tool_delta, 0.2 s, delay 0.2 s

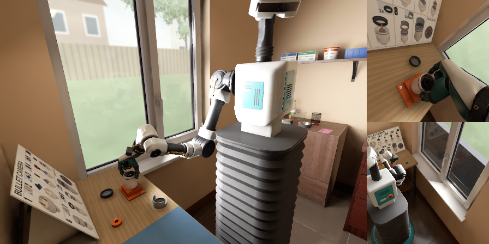R -261 437 681, 0 100 0, -95 0 32, 35, tips 13 12 124, 15 78 126, 7 45 62, -10 43 56, -22 42 51. Base. Camera 520, -1 28 96, 100 5 0

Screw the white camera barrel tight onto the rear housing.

R502502478500500501519t502489500i500515500m500498508r500499505l500499504 B500500500
